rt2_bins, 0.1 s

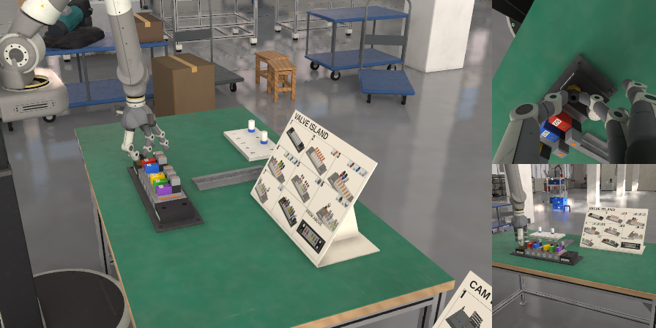R 360 -129 77, 0 1 -100, 86 52 0, 15, tips 0 -21 175, 30 95 176, 0 17 177, -30 98 175. Base. Camera -108 -1741 809, 43 80 -42, 88 -47 0

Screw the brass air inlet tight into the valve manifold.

0 128 128 128 127 128 115 255 128 128 128 128 128 128 128 128 128 128 128 128 128 128 128
